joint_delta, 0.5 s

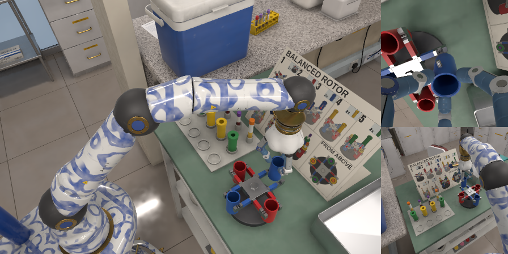R joints 32 39 -19 60 13 81 28, 486 -373 1059, 1 0 -100, 24 -97 0, 33, tips 0 -23 146, 22 12 146, -21 13 146. Torso joints 522. Camera 8 -484 1741, 50 43 -76, 59 -81 -7

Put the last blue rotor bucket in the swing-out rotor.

R496511504562504428493485t500509496i489493495m511493495
